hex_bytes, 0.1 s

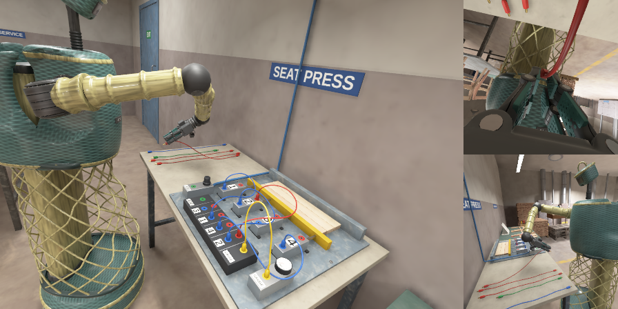R -308 453 1234, -76 56 -33, 40 0 -92, 14. Base. Camera 649, 5 38 92, 99 -12 0

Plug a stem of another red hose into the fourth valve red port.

7EA8DB72D859879844FFF800800800
